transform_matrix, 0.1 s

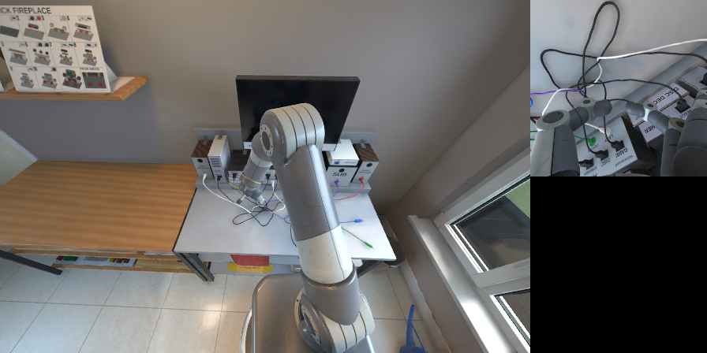R 606 207 139, 37 8 -93, 60 74 30, 20, tips 0 -23 158, 30 125 157, 0 21 160, -30 124 158. Base. Camera 19 154 920, 68 -3 -74, -4 -100 0
matrix: -0.707 0.604 0.368 0.606 0.671 0.737 0.079 0.207 -0.223 0.303 -0.926 0.139; gripper: 0.020; thumb: 0.000 -0.023 0.158; index: 0.030 0.125 0.157; middle: 0.000 0.021 0.160; ring: -0.030 0.124 0.158
base: 0.000 0.000 0.000

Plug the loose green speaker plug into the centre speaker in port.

matrix: -0.632 0.691 0.350 0.586 0.745 0.667 0.027 0.156 -0.214 0.278 -0.936 0.138; gripper: 0.021; middle: 0.000 0.020 0.160; ring: -0.030 0.126 0.156
